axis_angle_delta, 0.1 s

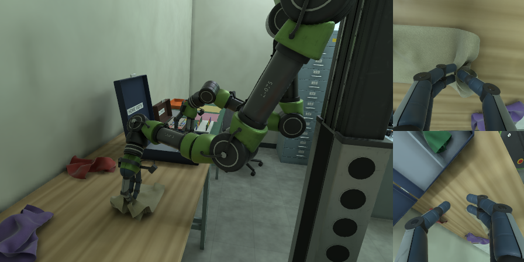R 458 -245 1003, 32 8 -94, -76 62 -21, 30, tips 0 -24 146, 12 23 146, -12 23 147. L 538 103 882, 6 4 -100, 1 100 4, 0, tips 0 6 145, 12 -12 146, -12 -11 146. Base. Camera 209 767 1356, 16 -94 -31, -98 -18 5

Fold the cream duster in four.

right position: 0.0 -0.3 0.1; rotation: 1.00 -0.01 0.00 0.5; gripper: 3.0; thumb: 0.0 -0.1 0.0; index: 0.0 0.0 0.0; middle: 0.0 0.1 0.0
left position: 0.1 -1.9 -0.4; rotation: 0.83 -0.52 -0.22 2.3; thumb: 0.0 -2.9 -1.9; index: 0.0 2.4 -1.2; middle: 0.0 2.3 -1.2
base: 0.0 0.0 0.0
